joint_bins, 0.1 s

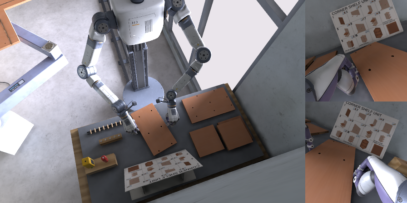R joints 15 34 -36 86 22 -29 42, 584 -196 37, 21 33 -92, 98 -2 21, 0, tips 21 44 80, 17 49 125, 6 43 74, -10 40 66, -22 39 59. L joints 60 20 -108 75 -4 -42 125, 615 12 36, 24 -32 -92, -97 -6 -23, 0, tips 21 -44 81, 17 -48 125, 6 -44 74, -10 -40 66, -22 -39 60. Torso joints 893. Base. Camera 1028 -238 1412, -41 14 -90, 32 95 0

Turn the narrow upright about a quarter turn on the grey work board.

117 128 135 138 119 124 133 0 128 128 128 128 128 128 128 128 128 128 128 128 128 128 128 129 128 127 133 131 124 127 0 128 128 128 128 128 128 128 128 128 128 128 128 128 128 128 128 128 128 128
